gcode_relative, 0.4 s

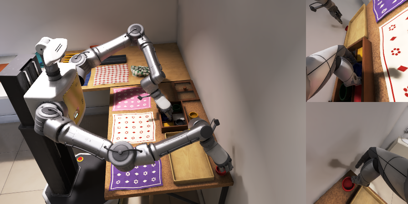R 877 -275 871, 29 18 -94, 53 -85 0, 17, tips 15 27 134, 17 73 135, 7 47 81, -11 43 71. L 602 110 810, 23 19 -96, -65 76 0, 29, tips 13 -18 134, 16 -78 135, 7 -48 68, -11 -47 60. Base. Camera 641 -988 1805, -8 78 -63, 100 8 -4

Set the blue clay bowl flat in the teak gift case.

T1 G91 G1 X0.0 Y0.0 Z0.0 A0.0 B0.0 C0.0 S16.9
T2 G91 G1 X-0.3 Y0.4 Z-0.2 A0.0 B0.0 C0.0 S40.7
T2 M100 (thumb) -1.3 12.1 -0.4
T2 M100 (index) -0.1 -13.8 0.1
T2 M100 (middle) 0.0 0.5 4.1
T2 M100 (ring) 0.0 1.7 4.0
